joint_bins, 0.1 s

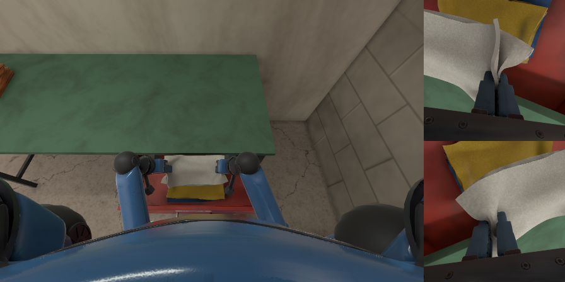R joints -26 -15 132 11 -94 29, 355 -35 888, 25 34 -91, -3 94 34, 13. L joints 12 -18 134 23 -104 -5, 356 189 887, 25 -34 -91, 5 94 -34, 8. Torso joints 677. Base. Head 0 60. Camera 95 0 1586, 50 0 -87, 0 -100 0

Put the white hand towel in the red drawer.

128 128 122 131 129 127 21 128 128 122 127 129 126 15 128 128 128 128 128 128
